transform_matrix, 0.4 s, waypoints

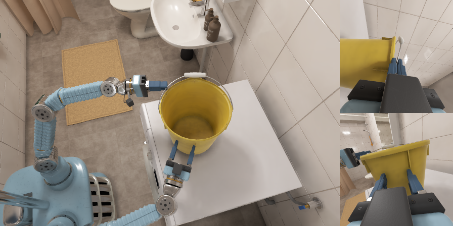R 732 -32 196, 54 84 9, 84 -54 1, 57. L 718 216 263, 96 -28 6, -6 2 100, 5. Camera 601 -293 1051, 12 44 -89, 96 -26 0
right matrix: -0.052 0.839 0.542 0.732 -0.071 -0.544 0.836 -0.032 0.996 0.005 0.088 0.196; gripper: 0.057
left matrix: 0.285 -0.060 0.957 0.718 0.959 0.018 -0.284 0.216 0.000 0.998 0.063 0.263; gripper: 0.005

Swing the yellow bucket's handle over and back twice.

right matrix: -0.050 0.839 0.542 0.734 -0.071 -0.544 0.836 -0.032 0.996 0.003 0.087 0.195
left matrix: 0.294 0.007 0.956 0.723 0.956 0.025 -0.294 0.214 -0.027 1.000 0.000 0.243; gripper: 0.006
